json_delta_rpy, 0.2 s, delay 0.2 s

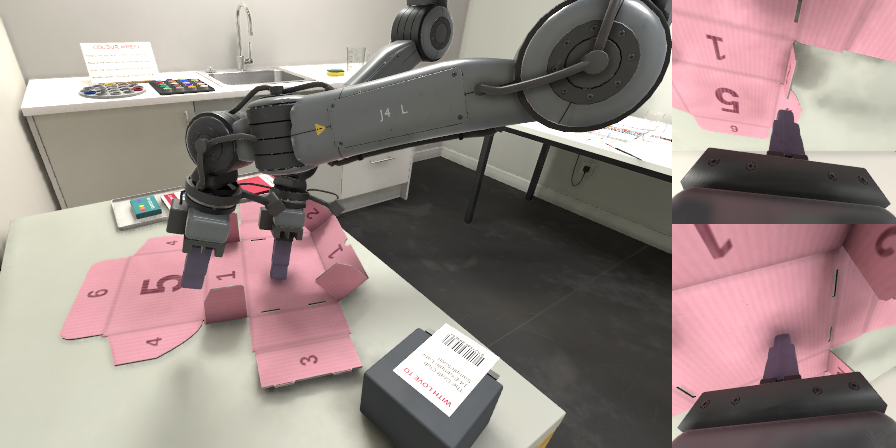R 350 -1 17, 20 32 -93, -5 95 31, 0. L 476 95 97, 32 2 -95, -6 100 0, 0. Base. Camera 379 541 441, -21 -83 -51, -98 22 4

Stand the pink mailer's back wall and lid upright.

{"left": {"position": {"x": 0.8, "y": 0.2, "z": -3.4}, "rotation": {"roll": 0.3, "pitch": 0.0, "yaw": 0.0}}}
